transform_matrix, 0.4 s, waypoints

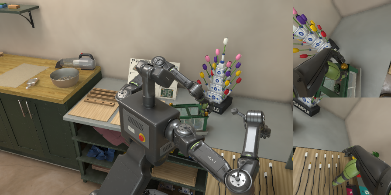R 333 -419 254, 0 0 -100, 100 0 0, 96, tips 15 -12 123, 21 106 124, 4 106 125, -13 107 122, -28 104 102. L 459 -58 168, 0 -1 -100, -100 8 0, 29, tips 16 -25 124, 24 -69 125, 6 -69 125, -10 -40 66, -21 -39 59. Base. Camera -652 -739 1065, 57 63 -53, 74 -67 -1
right matrix: 0.000 1.000 -0.002 0.333 1.000 0.000 -0.001 -0.419 -0.001 -0.002 -1.000 0.254; gripper: 0.096; thumb: 0.015 -0.012 0.123; index: 0.021 0.106 0.124; middle: 0.004 0.106 0.125; ring: -0.013 0.107 0.122; little: -0.028 0.104 0.102
left matrix: -0.080 -0.997 0.004 0.459 -0.997 0.080 -0.005 -0.058 0.005 -0.005 -1.000 0.168; gripper: 0.029; thumb: 0.016 -0.025 0.124; index: 0.024 -0.069 0.125; middle: 0.006 -0.069 0.125; ring: -0.010 -0.040 0.066; little: -0.021 -0.039 0.059
base: 0.000 0.000 0.000

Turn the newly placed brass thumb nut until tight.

right matrix: 0.000 1.000 -0.002 0.333 1.000 0.000 0.000 -0.419 0.000 -0.002 -1.000 0.254
left matrix: 0.698 -0.716 0.008 0.459 -0.716 -0.698 -0.002 -0.059 0.007 -0.004 -1.000 0.169; thumb: 0.015 -0.025 0.124; ring: -0.010 -0.040 0.065
